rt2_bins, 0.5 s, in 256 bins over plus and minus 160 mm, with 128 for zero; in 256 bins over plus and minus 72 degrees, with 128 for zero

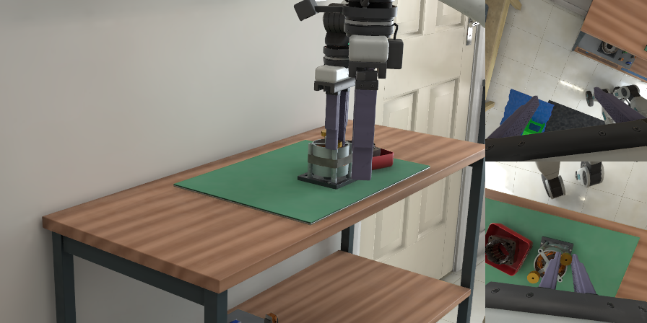R 450 -155 904, 0 0 -100, 43 90 0, 25. L 408 447 1045, 0 0 -100, 0 -100 0, 128. Base. Camera 432 1514 1343, 12 -95 -28, -99 -13 2

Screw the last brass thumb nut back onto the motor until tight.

0 128 128 127 128 128 51 255 128 128 128 128 128 128 0 128 128 128
